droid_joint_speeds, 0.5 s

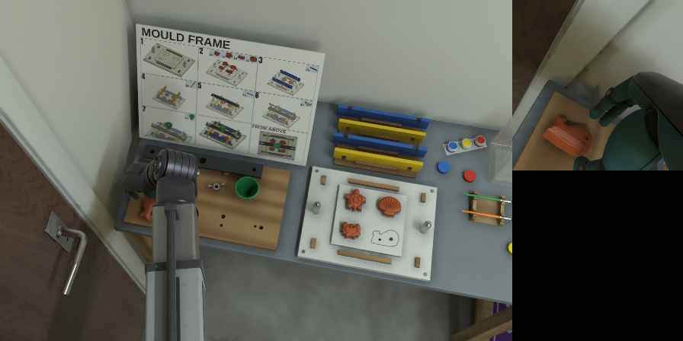R joints -16 80 99 30 -67 -73, 605 246 48, 1 -9 -100, 18 98 -9, 46, tips 15 17 122, 24 77 123, 6 78 123, -9 31 79, -18 32 71. Torso joints 672. Base. Camera 165 -93 1318, 40 8 -92, 18 -98 -1

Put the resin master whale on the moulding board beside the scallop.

[-0.05, -0.07, 0.012, -0.12, 0.07, 0.06, 0.64, 0.000, 0.008, 0.000, 0.000, -0.012, 0.000, 0.000, -0.018, 0.000, 0.000, 0.000, 0.000, 0.000, 0.000, 0.000, 0.000, 0.000, 0.000, 0.000]
